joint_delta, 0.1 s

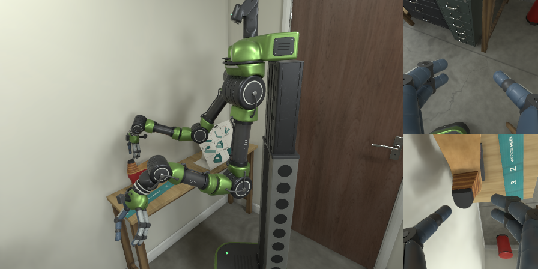R joints -12 30 82 -33 -77 -123, 720 -151 268, 20 4 -98, -70 70 -11, 55, tips 0 -36 145, 12 36 146, -12 36 147. L joints 30 -1 125 5 -76 113, 467 512 298, 11 66 -74, 93 -33 -16, 64, tips 0 41 146, 12 -40 146, -12 -40 147. Torso joints 733. Base. Camera 160 1003 830, 10 -93 -36, -99 -8 -6

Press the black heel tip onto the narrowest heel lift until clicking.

R472359698449576580502t500499501i500501500m500500500 L500500500500500500501t500501500i500500500m500499500 B500500500
